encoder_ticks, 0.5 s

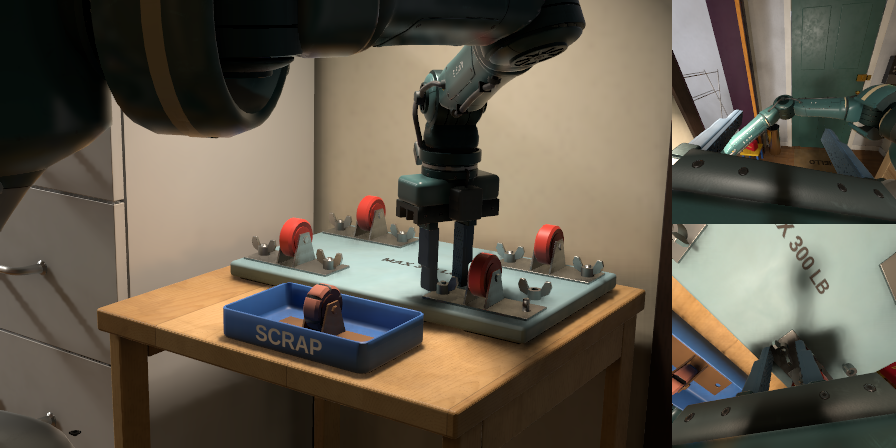R joints 89 34 -115 60 -77 67 -19, 579 -294 46, 0 1 -100, 68 -73 -1, 33. L joints 63 9 -30 97 -71 70 -45, 400 -85 470, -26 -96 -7, -93 27 -26, 110. Torso joints 454. Base. Camera -588 -463 398, 94 24 -24, 25 -97 1
3059,2440,741,2736,1172,2814,1826,33,2766,2145,1709,3153,1238,2845,1536,110,454,0,0,2048

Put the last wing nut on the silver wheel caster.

3123,2483,774,2733,1177,2902,1577,33,2767,2144,1708,3151,1238,2845,1536,110,454,0,0,2048
